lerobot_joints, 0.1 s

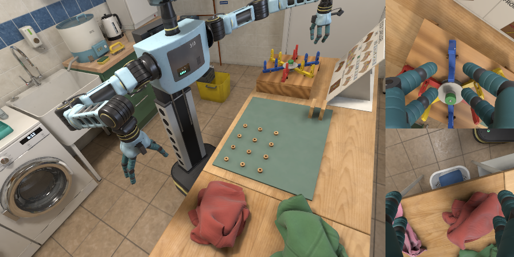R joints -52 85 69 114 -86 107 110, 361 -440 258, 0 0 -100, 0 100 0, 112, tips 19 -66 131, 19 66 131, -19 66 131, -19 -66 131. L joints 95 81 -85 61 -98 100 -65, 409 642 232, -3 5 -100, 71 -70 -5, 30, tips 19 23 131, 19 -23 131, -19 -23 131, -19 23 131. Torso joints 726. Base. Camera 840 -543 776, -62 40 -68, 68 71 -19
{"right_j1.pos": -51.7, "right_j2.pos": 84.5, "right_j3.pos": 69.2, "right_j4.pos": 113.9, "right_j5.pos": -86.0, "right_j6.pos": 107.2, "right_j7.pos": 109.7, "right_grip.pos": 100, "right_thumb_x.pos": 18.6, "right_thumb_y.pos": -65.9, "right_thumb_z.pos": 131.1, "right_index_x.pos": 18.6, "right_index_y.pos": 65.7, "right_index_z.pos": 131.2, "right_middle_x.pos": -18.6, "right_middle_y.pos": 65.7, "right_middle_z.pos": 131.2, "right_ring_x.pos": -18.6, "right_ring_y.pos": -65.7, "right_ring_z.pos": 131.2, "left_j1.pos": 95.3, "left_j2.pos": 80.5, "left_j3.pos": -84.6, "left_j4.pos": 60.6, "left_j5.pos": -97.6, "left_j6.pos": 100.3, "left_j7.pos": -65.4, "left_grip.pos": 26, "left_thumb_x.pos": 18.6, "left_thumb_y.pos": 23.0, "left_thumb_z.pos": 130.9, "left_index_x.pos": 18.6, "left_index_y.pos": -22.7, "left_index_z.pos": 131.0, "left_middle_x.pos": -18.6, "left_middle_y.pos": -23.0, "left_middle_z.pos": 130.9, "left_ring_x.pos": -18.6, "left_ring_y.pos": 23.2, "left_ring_z.pos": 131.0, "t1.pos": 726.1, "forward.pos": 0.0, "left.pos": 0.0, "turn_left.pos": 0.0}

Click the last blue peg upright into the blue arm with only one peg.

{"done": true}
